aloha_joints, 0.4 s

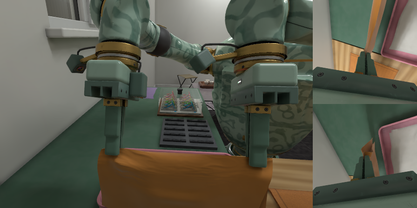R joints 126 12 -100 43 -101 91 -114, 757 -112 186, 32 19 -93, -82 -45 -37, 2. L joints 123 10 -86 74 124 -127 44, 652 68 186, 33 20 -92, -81 -43 -39, 3. Torso joints 150. Base. Camera 911 87 346, -75 -57 -35, -61 80 1
[2.144, 0.181, -1.505, 1.285, 2.160, -2.217, 0.763, 0.02, 2.195, 0.202, -1.739, 0.758, -1.768, 1.587, -1.993, 0.02, 0.150, 0.000, 0.000, 0.000]

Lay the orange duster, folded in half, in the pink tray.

[2.084, 0.171, -1.512, 1.326, 2.088, -2.197, 0.835, 0.04, 2.143, 0.253, -1.725, 0.833, -1.776, 1.498, -1.970, 0.02, 0.150, 0.000, 0.000, 0.000]
